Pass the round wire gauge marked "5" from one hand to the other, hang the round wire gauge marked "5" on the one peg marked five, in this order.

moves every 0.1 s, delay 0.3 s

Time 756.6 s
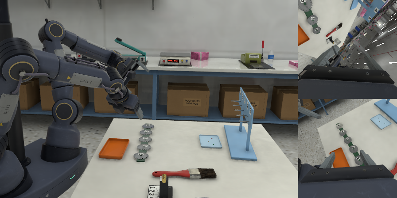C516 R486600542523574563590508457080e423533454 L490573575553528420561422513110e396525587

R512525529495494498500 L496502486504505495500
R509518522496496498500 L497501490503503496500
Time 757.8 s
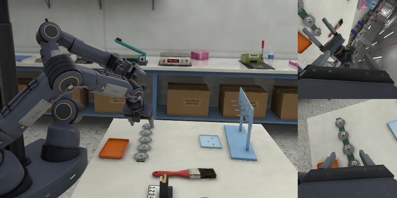C516 R495618564517580557596501471077e438544474 L488575566549529418551414500110e393526588

hold
hold
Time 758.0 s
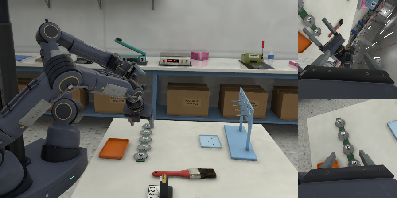C516 R495618564517580557596501471077e437544474 L488575566549529418551414500110e392526588

R503513511
R507527520499500499500
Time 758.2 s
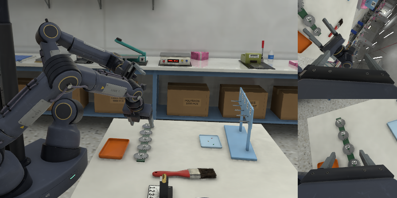C516 R495618564517580557596500471077e437544474 L488575566549529418551414500110e392526588

R508536522
R506535517
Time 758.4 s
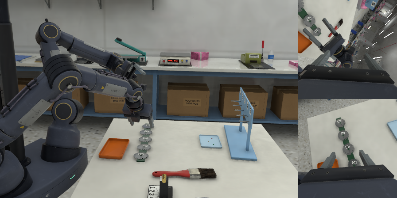C516 R495619565517580557596500471077e438545475 L488575566549529418551414500110e392526588

R503531509
R501524505 L498499499
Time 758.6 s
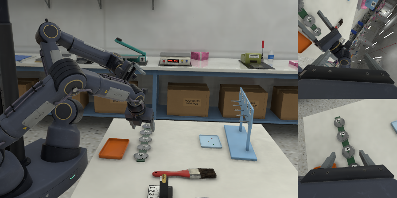C516 R497627570517581556596500471077e441550481 L488575566549529418551414500110e392526588

R500512501
hold
